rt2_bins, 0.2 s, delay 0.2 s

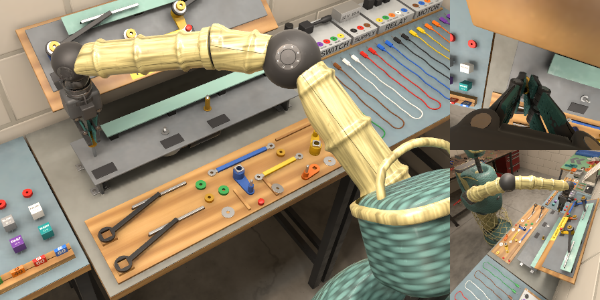R 884 116 165, 1 -1 -100, -8 -100 1, 8. Camera -17 416 1120, 51 -42 -75, -61 -79 3

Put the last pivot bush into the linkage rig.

0 128 128 114 128 128 128 255
